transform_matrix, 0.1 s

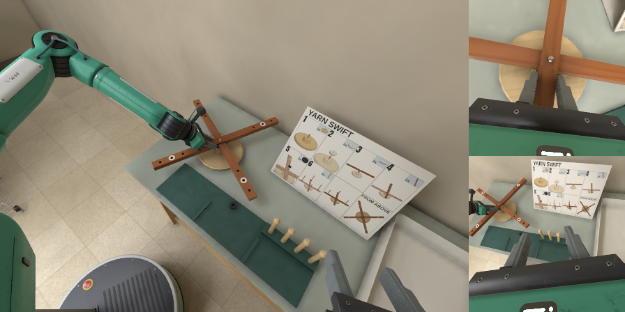R 637 -228 492, 54 54 -64, 71 -70 0, 56. L 667 334 88, 63 -2 -78, 0 -100 2, 30. Base. Camera 477 -186 779, 29 50 -82, 89 -46 4
right matrix: 0.449 0.710 0.543 0.637 0.457 -0.704 0.543 -0.228 0.768 0.004 -0.640 0.492; gripper: 0.056
left matrix: 0.776 -0.001 0.631 0.667 0.012 -1.000 -0.017 0.334 0.631 0.021 -0.776 0.088; gripper: 0.030
base: 0.000 0.000 0.000

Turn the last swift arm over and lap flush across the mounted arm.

right matrix: 0.449 0.710 0.543 0.637 0.457 -0.705 0.543 -0.228 0.768 0.004 -0.640 0.492
left matrix: 0.776 -0.001 0.630 0.667 0.004 -1.000 -0.007 0.334 0.630 0.009 -0.776 0.086; gripper: 0.020
